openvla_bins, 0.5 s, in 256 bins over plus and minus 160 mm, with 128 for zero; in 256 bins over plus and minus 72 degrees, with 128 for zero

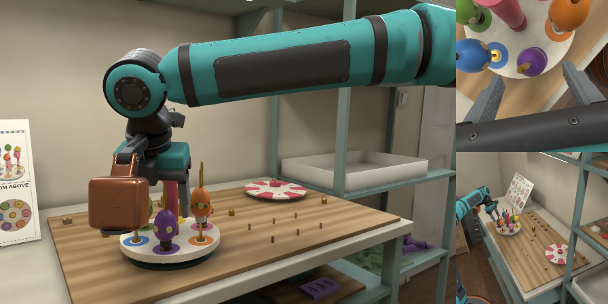R -116 97 585, 4 87 49, 99 3 -13, 75. Base. Camera 318, 1 -99 -16

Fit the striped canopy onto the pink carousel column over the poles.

158 54 130 123 135 130 173 128 128 128
